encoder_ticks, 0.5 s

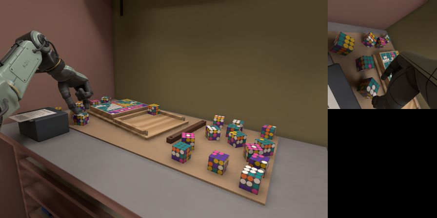R joints -25 4 113 -28 -86 8, 559 111 74, 2 -34 -94, 100 6 0, 29, tips 20 23 149, 20 90 150, 8 53 89, -13 48 80. Torso joints 682. Base. Camera -70 -377 296, 93 23 -28, 25 -97 4
1766,2096,3335,1726,1067,2145,29,20,23,149,20,90,150,8,53,89,-13,48,80,682,0,0,2048

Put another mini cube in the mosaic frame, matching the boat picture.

1765,2093,3326,1725,1077,2151,29,20,23,148,20,89,150,8,53,89,-13,48,79,682,0,0,2048
